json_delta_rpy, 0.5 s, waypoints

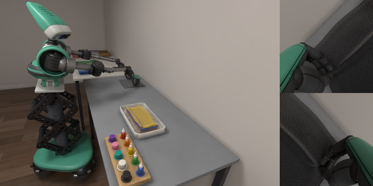R 719 5 837, 3 -1 -100, 98 21 3, 1, tips 16 42 122, 24 57 125, 5 57 124, -10 43 56, -22 42 51. L 721 216 836, 3 -1 -100, -98 22 -3, 0, tips 16 -44 121, 24 -59 125, 6 -57 124, -10 -43 56, -22 -42 51. Base. Camera 113 -1340 1446, 40 81 -43, 91 -42 5

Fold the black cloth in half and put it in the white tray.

{"right": {"position": {"x": -0.4, "y": -0.3, "z": 7.3}, "rotation": {"roll": -0.1, "pitch": 0.6, "yaw": 0.0}, "grip": 0.00, "thumb": {"thumb_x": 2.4, "thumb_y": 22.6, "thumb_z": -10.4}, "index": {"index_x": -2.9, "index_y": -13.3, "index_z": -5.1}, "middle": {"middle_x": -0.2, "middle_y": -12.1, "middle_z": -5.9}, "ring": {"ring_x": -0.2, "ring_y": -0.2, "ring_z": 0.2}, "little": {"little_x": 0.4, "little_y": 0.0, "little_z": 0.0}}, "left": {"position": {"x": -0.9, "y": 1.0, "z": 6.9}, "rotation": {"roll": 0.2, "pitch": 0.4, "yaw": -0.1}, "thumb": {"thumb_x": 1.7, "thumb_y": -18.9, "thumb_z": -9.1}, "index": {"index_x": -2.5, "index_y": 13.7, "index_z": -5.0}, "middle": {"middle_x": -0.8, "middle_y": 10.5, "middle_z": -5.0}, "ring": {"ring_x": -0.1, "ring_y": -0.2, "ring_z": -0.3}, "little": {"little_x": 0.7, "little_y": 0.8, "little_z": 0.7}}, "base": {"forward": -0.1, "left": 0.1, "turn_left": 0.0}}
